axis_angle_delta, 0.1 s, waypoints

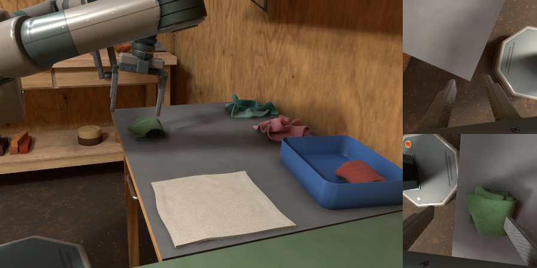R 431 -149 889, -15 4 -99, 96 -24 -16, 128. L 443 169 940, 9 -24 -97, -94 -34 0, 50. Base. Camera 76 -1135 1203, 48 80 -35, 86 -51 3

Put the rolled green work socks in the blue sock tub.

right position: 2.9 -1.0 -2.0; rotation: -0.23 -0.97 0.00 8.6; gripper: 12.7
left position: 0.0 0.0 0.0
base: 0.0 0.0 0.0
